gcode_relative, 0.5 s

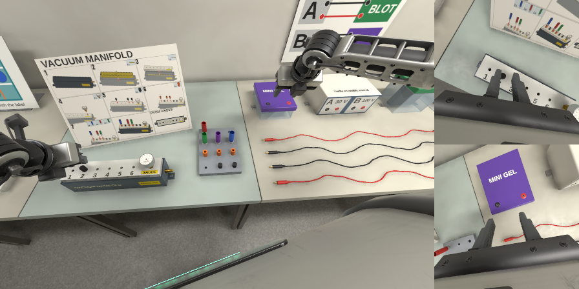R 498 -387 165, 43 -16 -89, -35 -94 0, 50. L 458 266 126, 49 1 -87, 2 -100 0, 22. Base. Head -18 54. Camera 109 -22 538, 56 -18 -81, -31 -95 0

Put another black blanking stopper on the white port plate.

T2 G91 G1 X-9.5 Y-107.8 Z29.5 A0.0 B-0.1 C-14.1 S22.4
